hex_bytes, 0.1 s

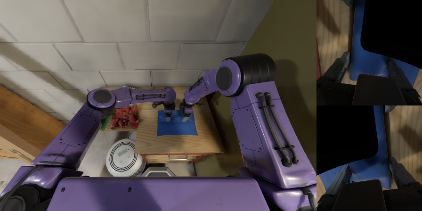R 179 654 392, -5 100 0, 0 0 100, 89. L 68 652 392, 5 100 0, 0 0 -100, 88. Base. Head 0 54. Camera 1531, 0 81 58, 100 0 0

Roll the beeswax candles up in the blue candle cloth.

7F37FE8118088028011568017F381B800800800161800800800800800
